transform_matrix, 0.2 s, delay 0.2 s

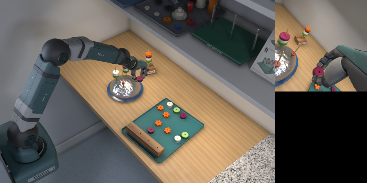R 677 117 190, 2 0 -100, 99 16 2, 27, tips 15 26 124, 21 67 125, 4 68 125. Camera -37 -920 1316, 40 59 -70, 82 -57 -1
matrix: -0.164 0.986 0.021 0.677 0.986 0.164 0.002 0.117 -0.002 0.021 -1.000 0.190; gripper: 0.027; thumb: 0.015 0.026 0.124; index: 0.021 0.067 0.125; middle: 0.004 0.068 0.125

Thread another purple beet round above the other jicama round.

matrix: -0.308 0.951 0.015 0.652 0.951 0.308 0.007 0.210 0.002 0.017 -1.000 0.229; gripper: 0.011; thumb: 0.015 0.031 0.123; index: 0.021 0.065 0.124; middle: 0.005 0.066 0.125
